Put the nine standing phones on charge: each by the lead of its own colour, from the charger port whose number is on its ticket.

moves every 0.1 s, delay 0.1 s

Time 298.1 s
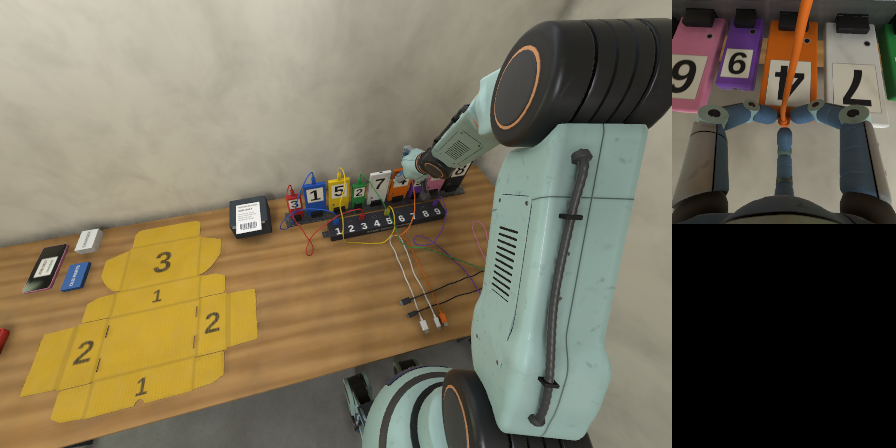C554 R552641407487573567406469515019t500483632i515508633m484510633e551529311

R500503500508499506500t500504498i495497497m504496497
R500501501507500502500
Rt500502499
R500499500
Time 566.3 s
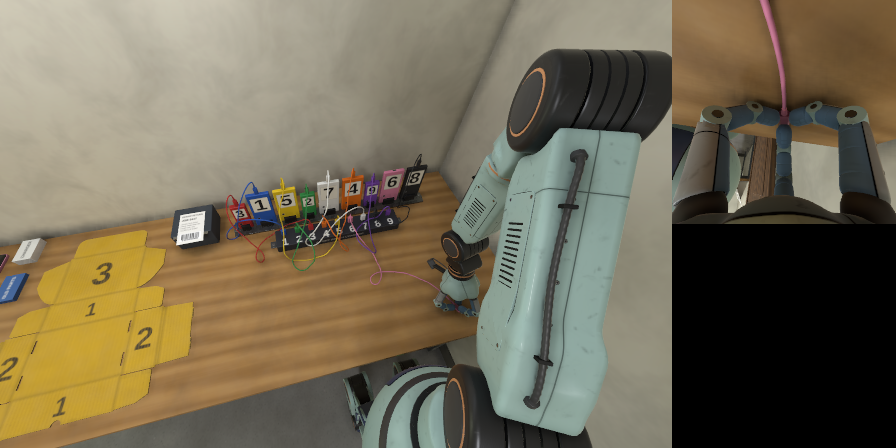C554 R582680308521593470598482512009t500486631i512508631m491505630e560536316

Rm500500501
Rt500502499i497497498
Rt500501499i499499499
R501501499t500499500i501501500m499501500
R501500499t500497500i502501500m498501500
R501500499i502501500
R501500499500501499500
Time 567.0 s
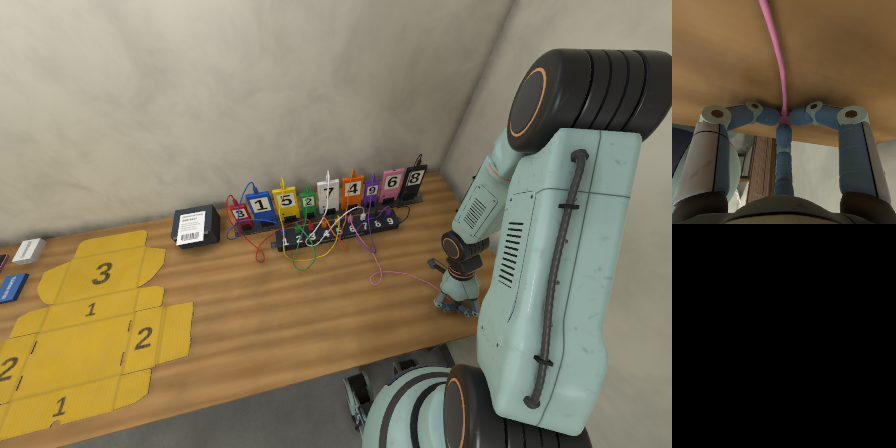C554 R582680308521593470598482512012t500485631i513508631m489506630e561536316

Rt500500501i501500501m497502503
R500501499t500502500i498498499m500500501
hold
R500502500
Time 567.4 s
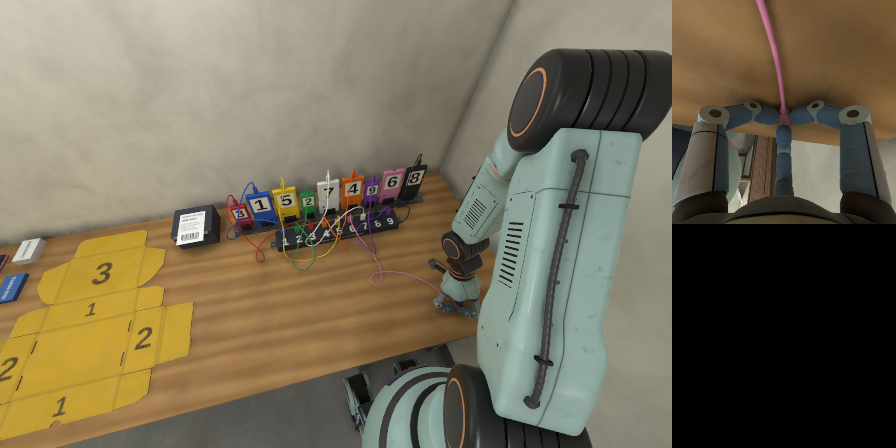C554 R582680307522593470598481511012t500485631i513508631m488507631e560536316

Rt500501500m502499499
Ri498498499
Rt500502499i497497498m502499499
hold
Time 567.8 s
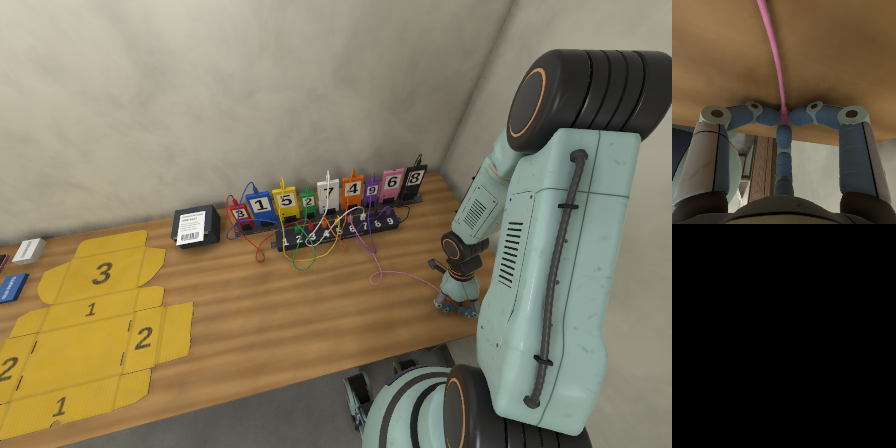C554 R582680307522593470598481511011t500486631i512508631m490506630e560536317

Ri496497498m502499500
R501500500t500502499
R500493500
R500484500i497497498m500500501
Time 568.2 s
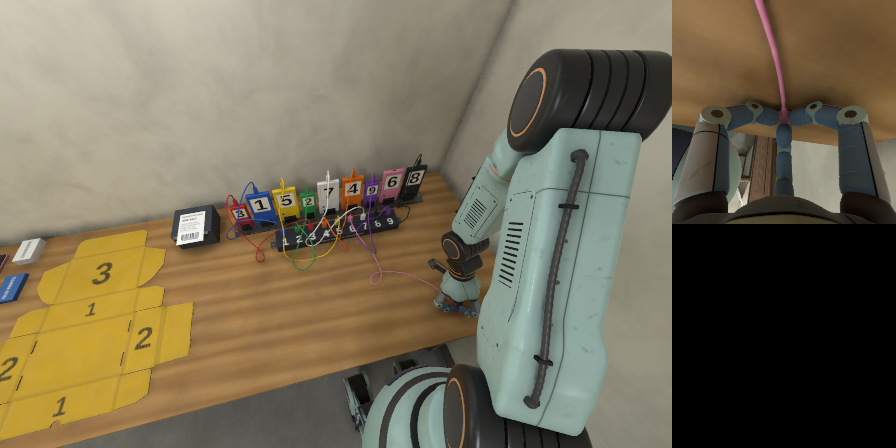C554 R582679307522593470597481511009t500486631i512508631m491505630e560535315

R500476500499500500500t500502500i498497499m499501502
R500470500499499500500
R499459503500498501500t500502499i498497498
R498450506501495502500m499500500
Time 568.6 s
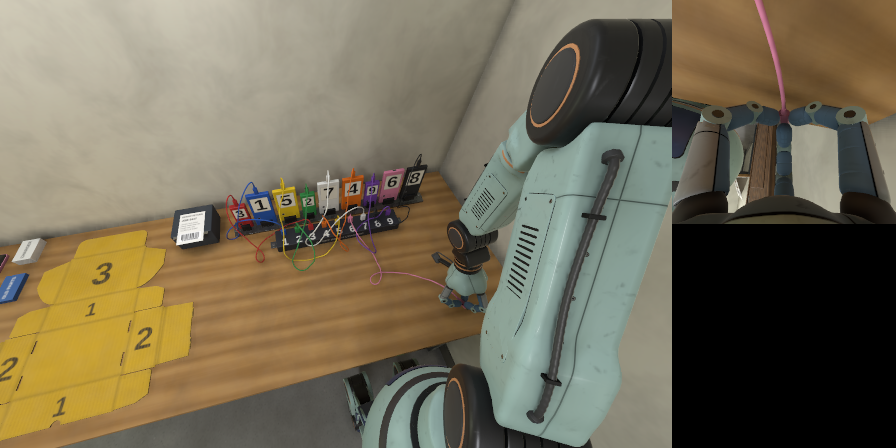C554 R582665308522593470597481513010t500486632i512508632m491506631e557524305

R494453515503488507500t500504498i497496497m501499499
R489464525505480511500i496496497m502498499
R487476532506473512500i496495496
R486483536507469511500t500504498
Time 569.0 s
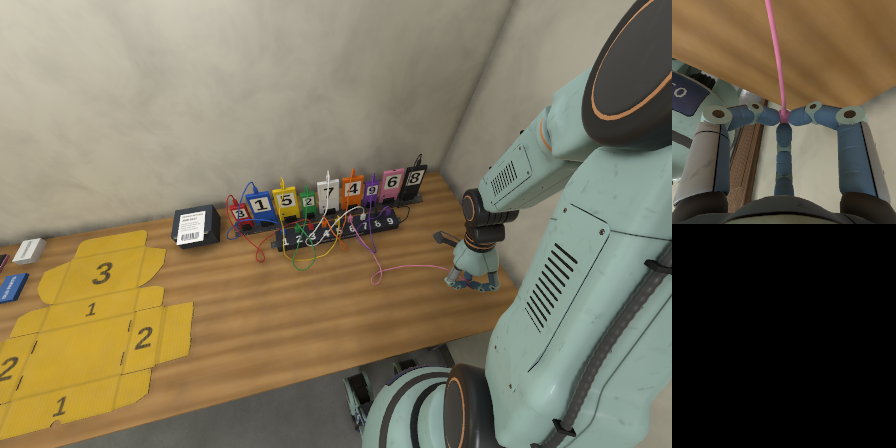C554 R577648320515598484589493544008t500487632i512508632m492505630e552514289

R486487536508468510500i496495497m500500501
R486487535509468509500t500503499i497496498m498501502
R486487536509467507500t500502499i498496498m497502502
R486488536509466505500i499497498
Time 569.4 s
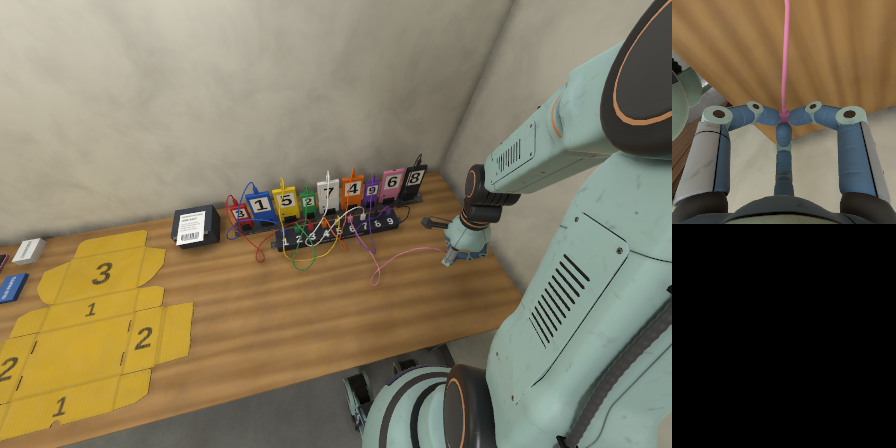C554 R570643336507600502559494580009t500487632i512507632m490505631e551512285

R485488536510466504500t500501499
R486487536511466503500i499498499
R486487535511466501500
R486488535511467499500
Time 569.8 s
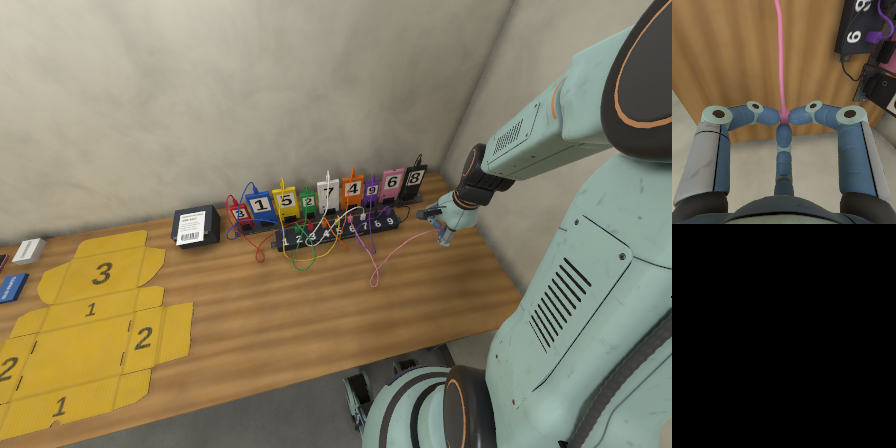C554 R564637352499598519513481597011t500486632i512507633m489506632e550511284

R485488536512467497500t500502499i497498498m501500500
R485488536512467496500
R485488536512467494500
R486488535513468493500i498498498
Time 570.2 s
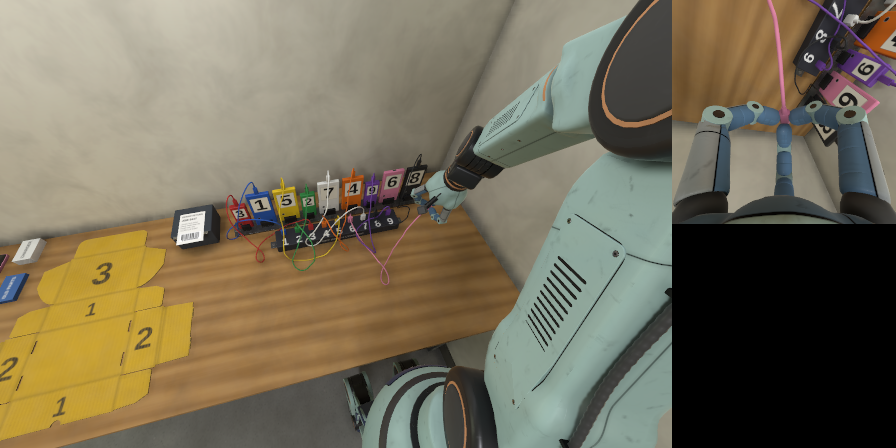C554 R557632368494594534465466587010t500487632i512508632m490506632e549512286

R485488535513468491500t500501499m499500501
R485488536513469490500i499498499
R485487536513469489500
R486488536513471488500
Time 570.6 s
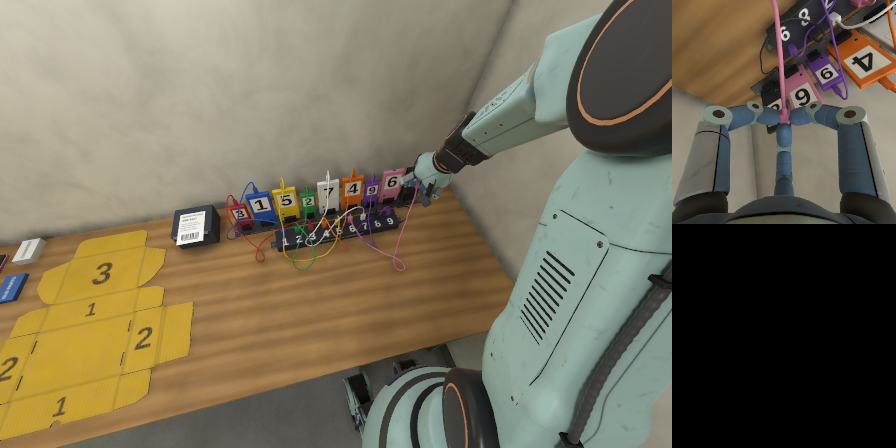C554 R552627382489588546429461559011t500486632i512508632m489506632e548514290

R486491536513472487500
R486497535513475487500
R488511531509482491500
R491524528506489494500
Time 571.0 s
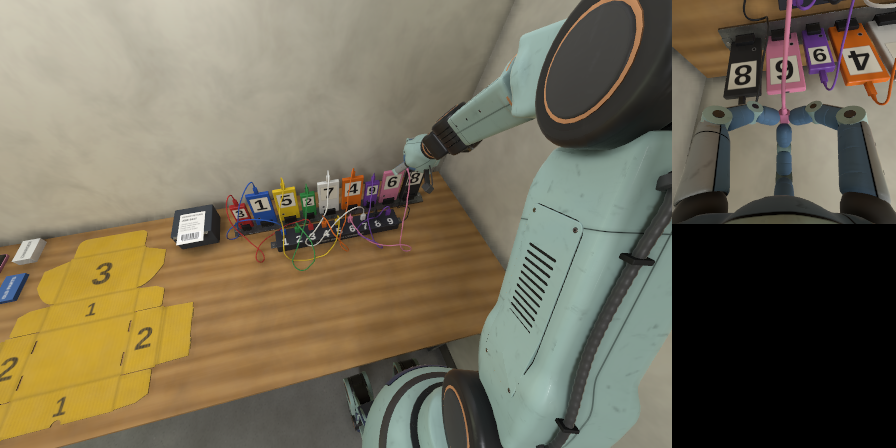C554 R546626397486582555408468524011t500486632i512507632m489506632e548519298

R493529522503495497500
R496527515
R498515507
R499505502i499499499m501500499
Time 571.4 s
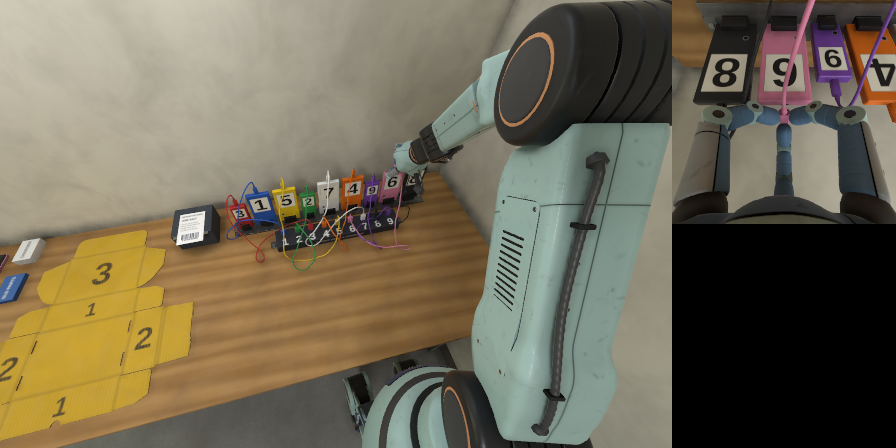C554 R544637404486581557406471519011t500486632i512507632m489506633e547526307

R500500500501500500500
hold
Ri498498499
Rt500502499i497498498m502499499
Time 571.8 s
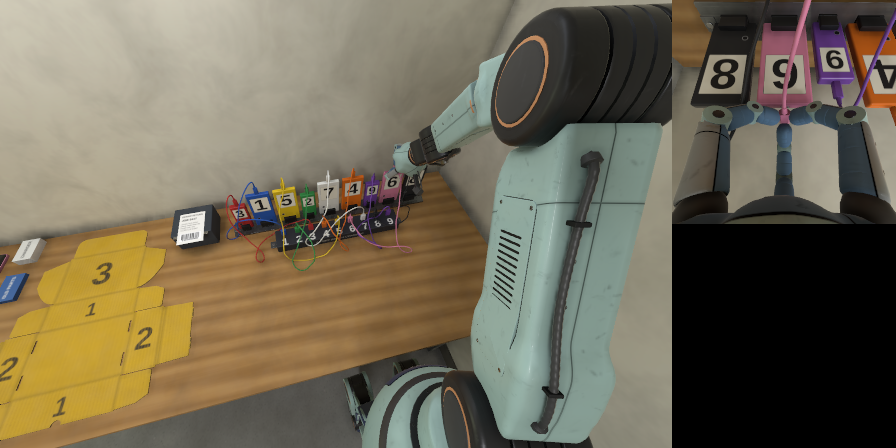C554 R544637404486581557406470519010t500486632i512508632m490506632e547526307

R499500500499500500500
R498503501497500500500
R499506502494500499500
R500507502494500499500i498498499m499500500
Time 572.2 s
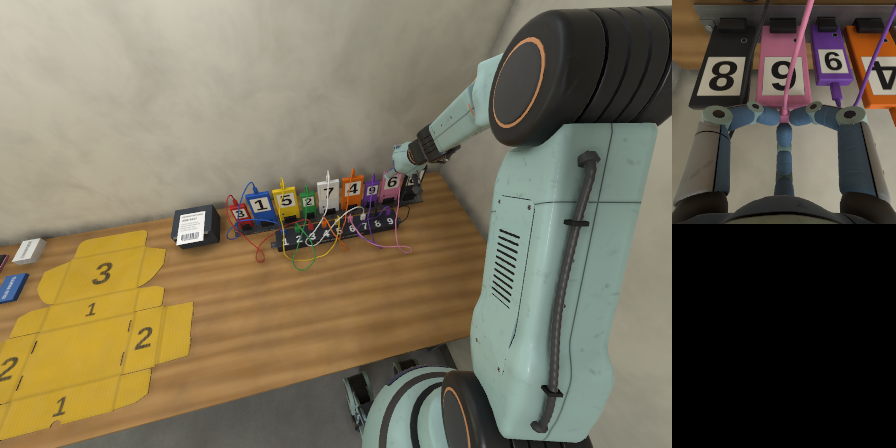C554 R543638404486583554406472520009t500486632i512508632m491505631e547527308

R501507501495500498500i499498499
R501506500t500501500m499500501
R500505500
R500506499t500499500i500499500m498501501
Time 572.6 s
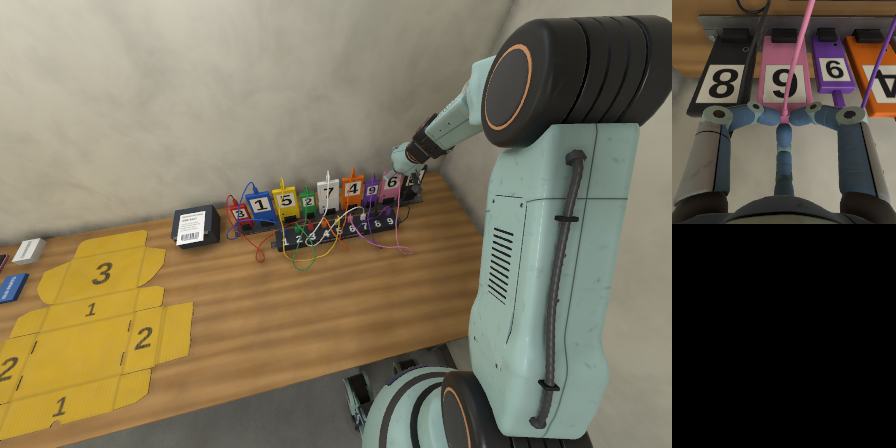C554 R544640405488586550406474521009t500487632i511508632m490506631e547528310

R500507499t500497500i502500500m496502501
R500507498t500496501i504500501m495503502
R501506498500501498500
R501506499501502494500t500498500i503500500m497502503
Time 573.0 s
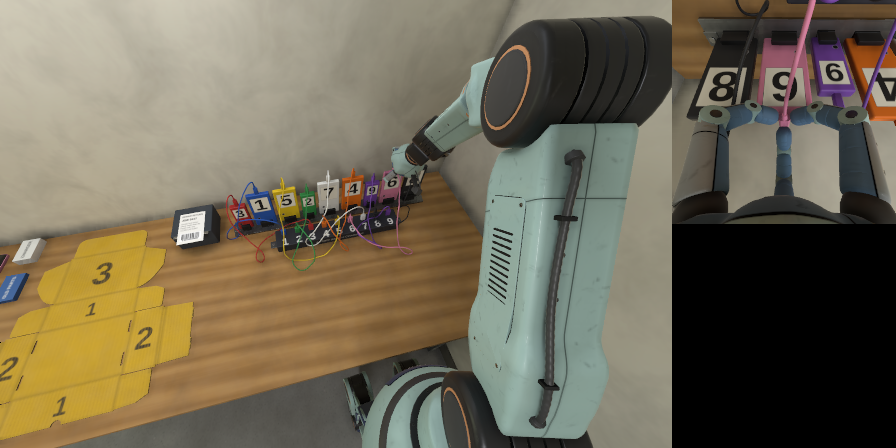C554 R544641404490586551405476522017t500483633i514509633m486509630e547528310

R500506500502502491500i502500500m497501504
R501506500504502491500i501500500
R500505501506502494500m498500505
R500506501507501497500m497500506
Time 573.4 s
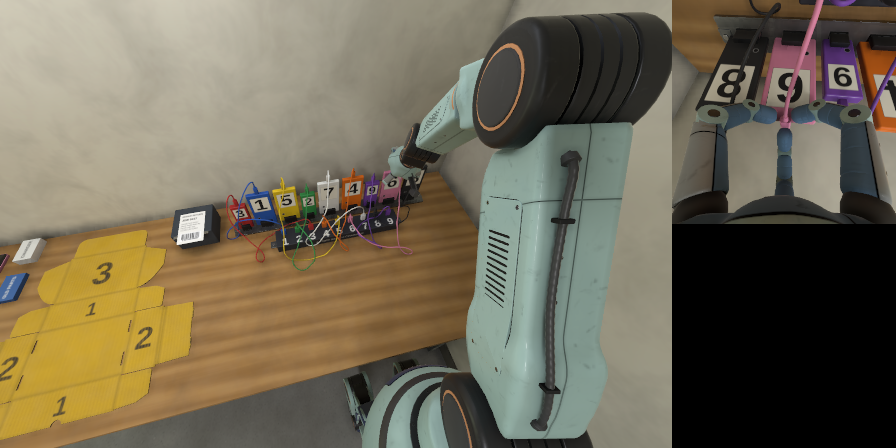C554 R544641404500582558404484523019t500482632i516509633m485509630e544527309

R500506501507500499500
R501506500506499502500m498500505
R502506500504498506500m499500504
R502505501503497509500m501499502
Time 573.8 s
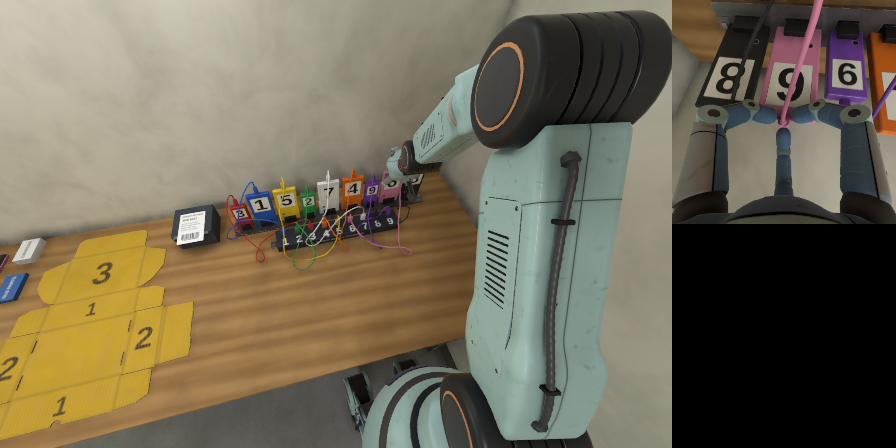C554 R544641405497577564404479520021t500482632i516509633m482510635e545527309

R502503500502497511500m502499501
R500504499503497511500t500501500i498499499m505498498
R499504500507497508500t500503498i495497497m508496494
R500503501509499504500
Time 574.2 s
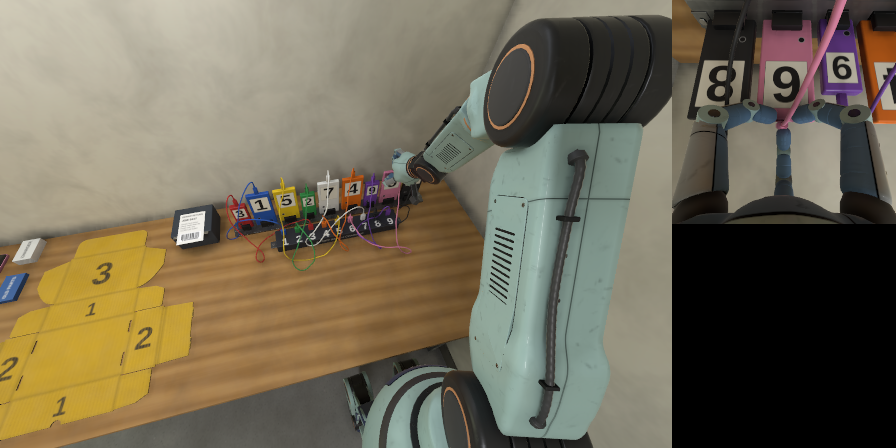C554 R543642405483571569407465514019t500483632i514508632m483509634e548529310

Rt500503499
R501500501
Rt500502500m506496497
R501499501i498500500
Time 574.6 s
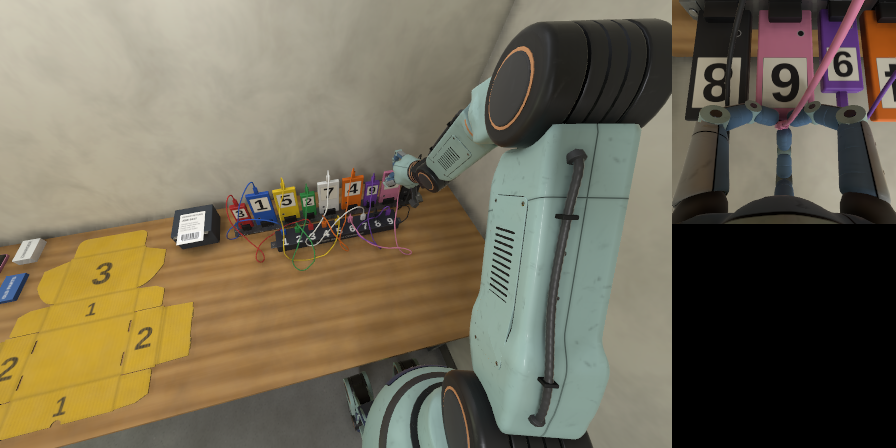C554 R543641405483567572408463512013t500485631i511506630m486508631e549529311

Rt500502499i497499499m506497497
R500499501t500503499i496498498m506496497
Rt500504499i495498498m506496497
Rt500504498i495497497m506496496
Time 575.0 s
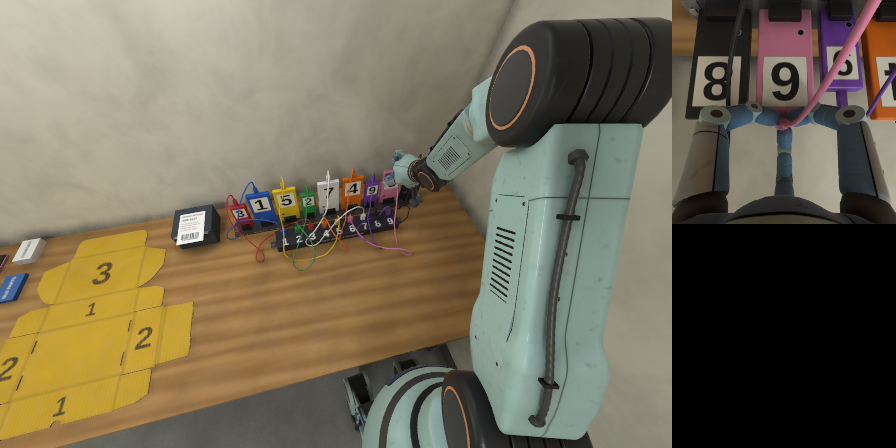C554 R543641405483567572408463512009t500486631i510506630m489507631e548529310

Rt500505498i494497497m507495496
Rt500503499i498499499m504497498
hold
Ri498499499
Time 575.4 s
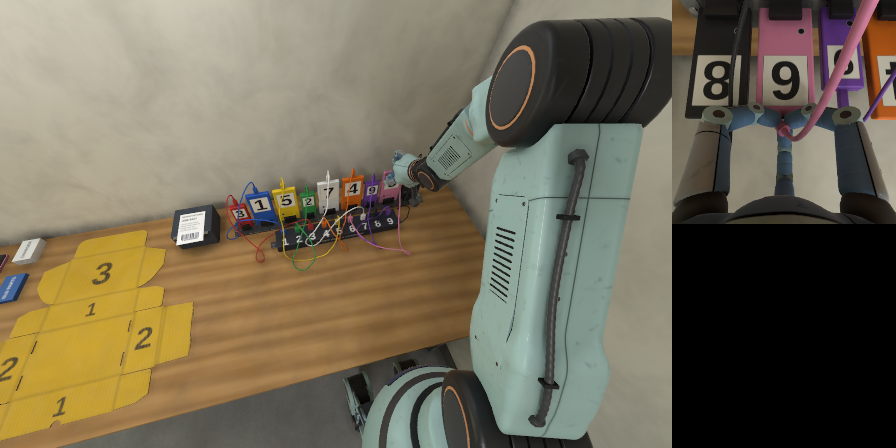C554 R543641405483567572408463512005t500488630i508505629m491506630e548529310

hold
R500498500t500504498i495497497m506495496
R500493500499501498500t500506497i493496495m508494494
R500489501496502493500t500507497m508494494
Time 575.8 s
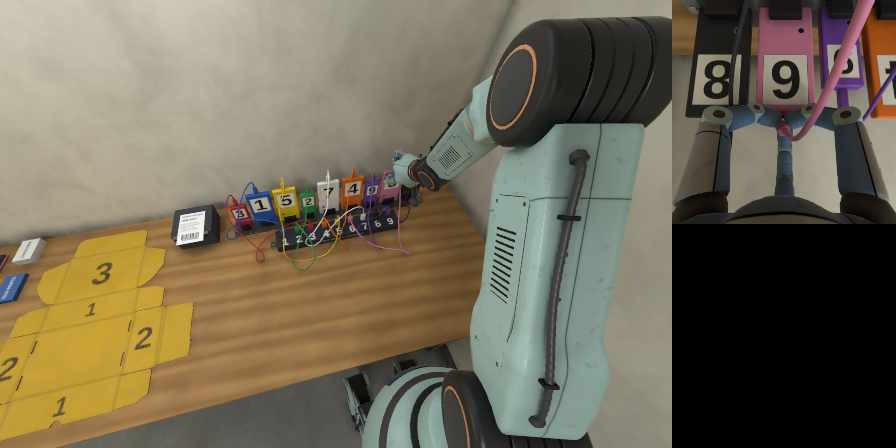C554 R543640405484568572408464513004t500488630i508504629m492506630e548528309

R499488502491503488500i493496496m508494494
R498490503486505484500
R498492504481506482500t500508496i492495495m510492493
R498494504477506484500t500509494i490495493m512491491
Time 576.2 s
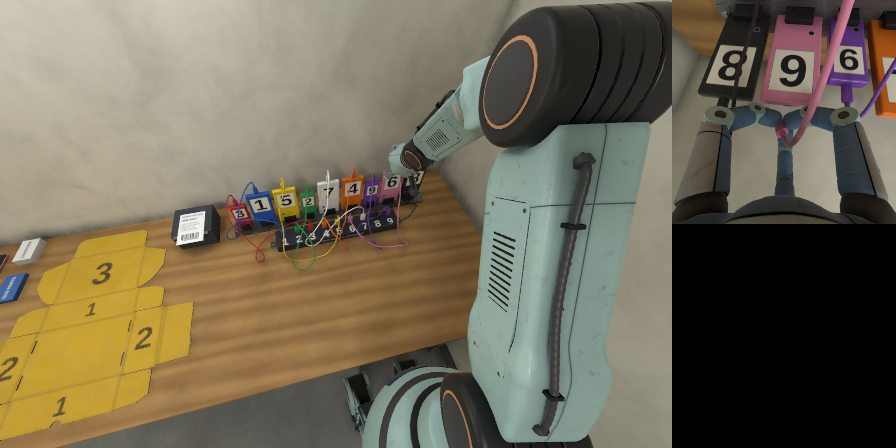C554 R544636406505582558404489524003t500489631i507504629m492506631e543526307

R497495503474505492500t500510493i489494491m513491489
R499494503473504498500t500511493i489494492
R499495503473503503500
R500496504474501507500m513490489
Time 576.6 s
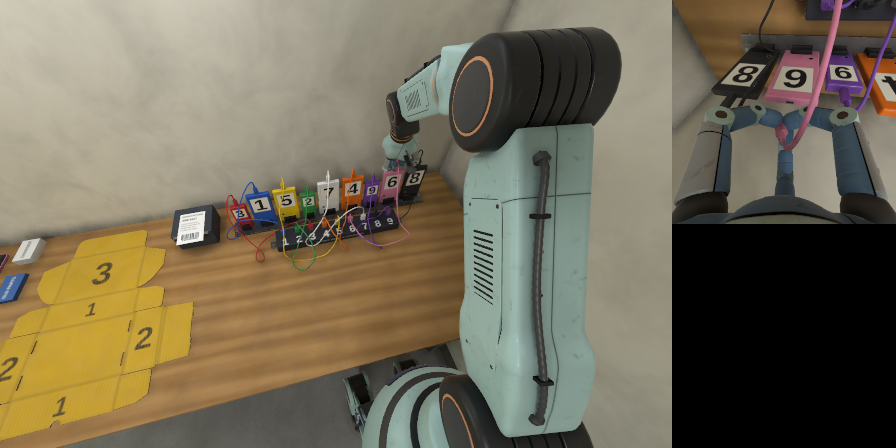C554 R544634406513597522405505531002t500490631i506504629m493507631e541534316

R500497503477499510500
R501497502483498510500
R501498500491499505500
Rt500510494m512490490
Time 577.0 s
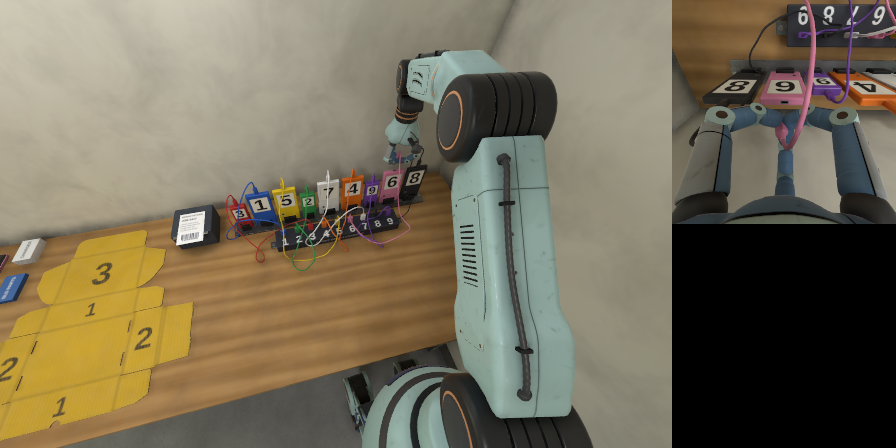C554 R543632406501600497404502528002t500490631i506504629m493507631e544546325

Rt500507496i493496495m509492493
hold
hold
Rt500508495
hold
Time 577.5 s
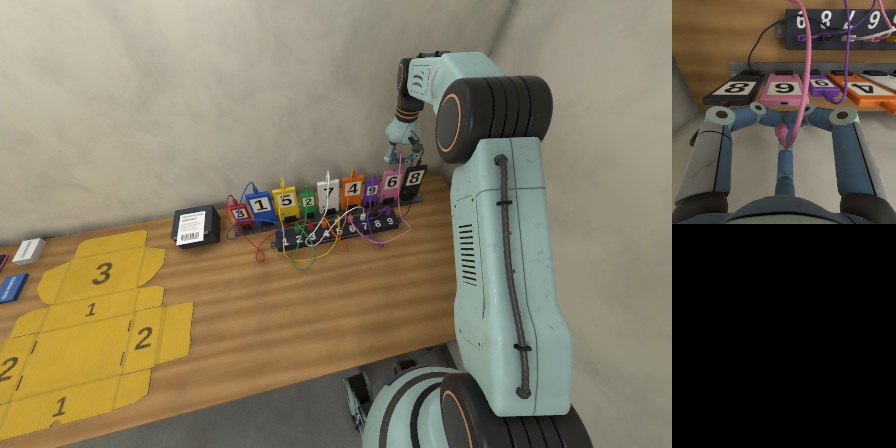C554 R543632406501600497404502528002t500489632i506504630m493507632e544546325

R500500500500501501500
R500502501498509503500
R500504502496519505500
R500506503494526507500i492495494m510492492
R501506503492529508500t500510494i490494493m512491490
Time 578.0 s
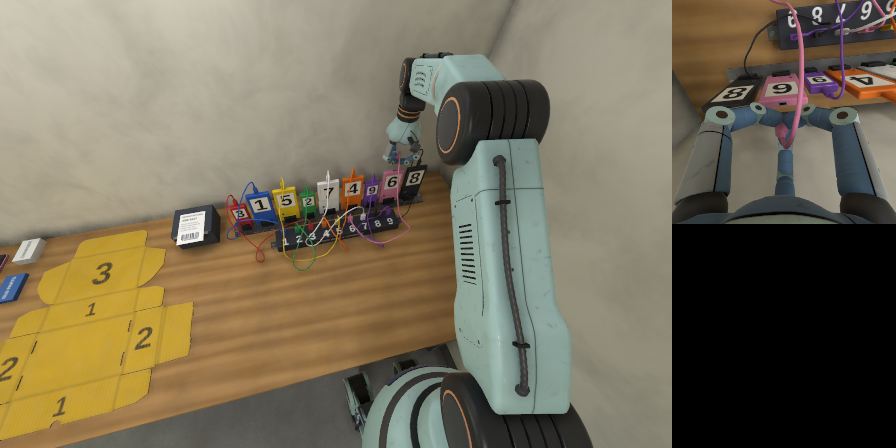C554 R543634407493599492414498551002t500489632i506504630m493507632e547551328

R501506502492527507500t500511493i489494492m513490489
R500505502493523506500i488493491m514490488
R499502501496513504500
R500501500498505502500t500508495i492495494m510491492
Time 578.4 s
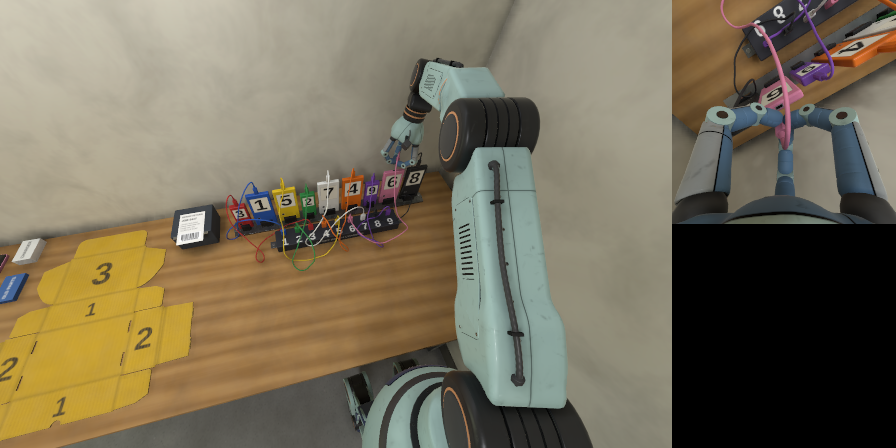C554 R543636407481597487435498576002t500490632i506503630m493507632e550557331

Rm509492492
hold
R500500500
hold
R498504496502501498500
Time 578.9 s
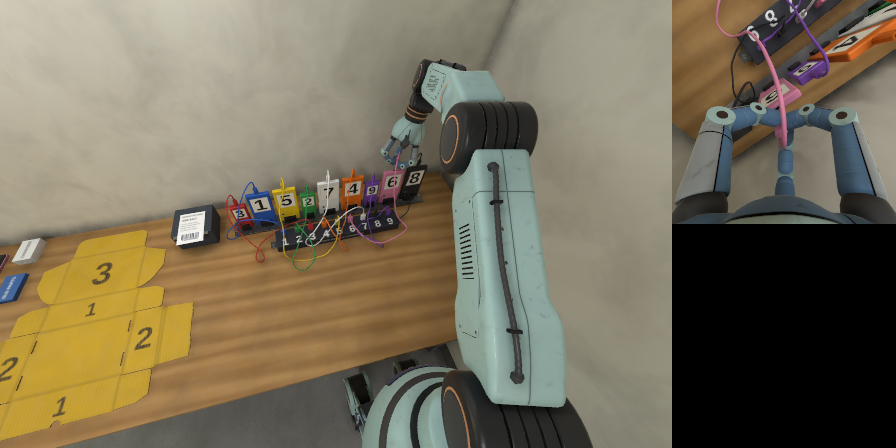C554 R543636407480597487436497577002t500489632i506503630m493507632e550558331

R497507492503503496500
R497506493t500509494m510491491
R499506498501501498500t500508495m510492492
R500506501
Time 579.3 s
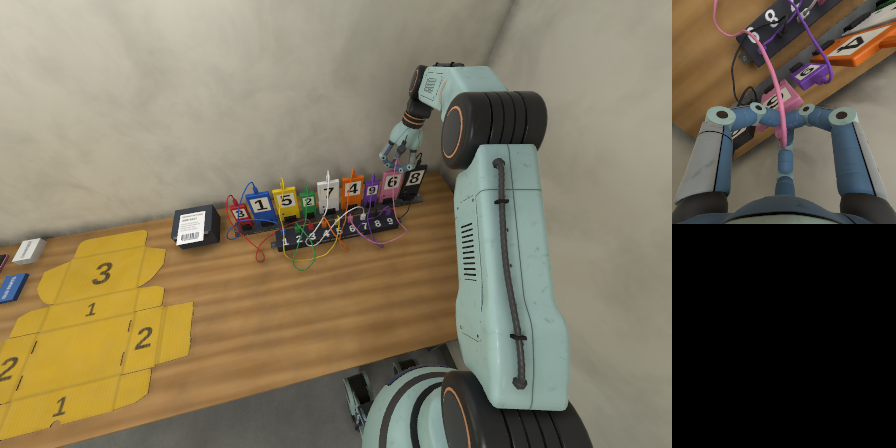C554 R542638405483598490438498579002t500490632i506503630m493507632e549553329

R500506501
R500507501t500509494
R500509501t500510493i490495492m511491490
R500509501t500511493i489494491m512490489
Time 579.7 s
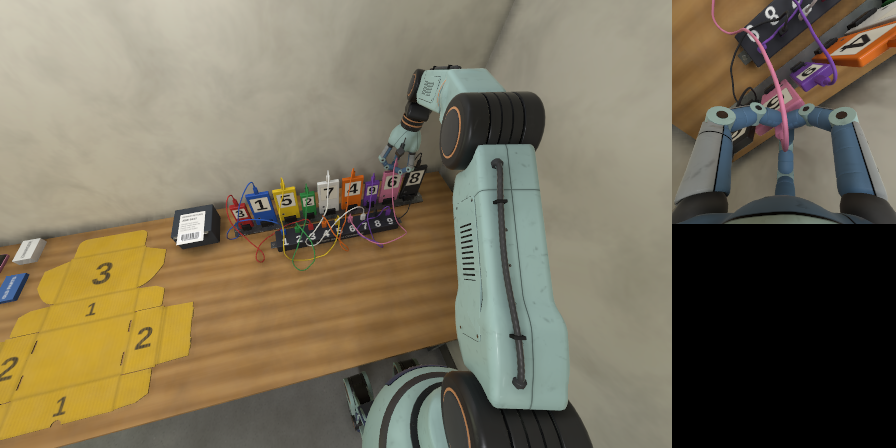C554 R542640406484598491438498579001t500490631i506503630m494507631e549553330

Ri488494491m512489490
Rm511489491
hold
R501506501t500512493i486493489m513488489
R501504501500500502500t500515490i482490484m517485484
R500501501500500503500t500516490i481490483m518485483
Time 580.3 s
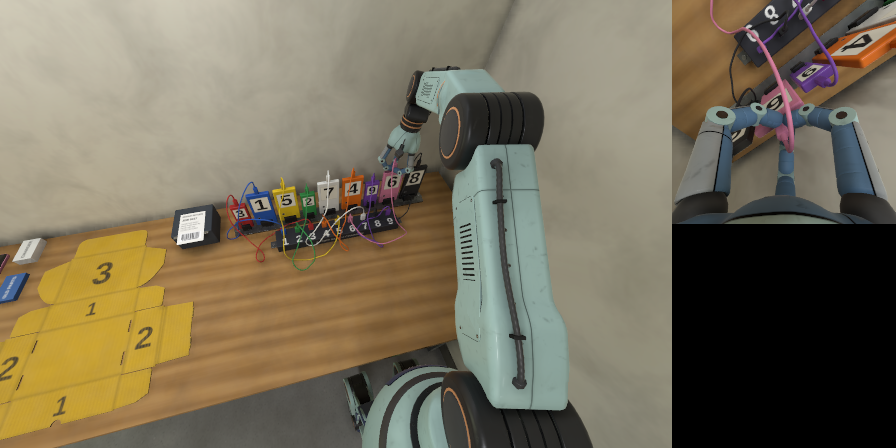C554 R542640406484598491438497579001t500490630i506503629m494507630e549553329

R500500501500501505500
R501501501501501506500t500516489i481491482
R501501501501501507500
R501502502501502507500
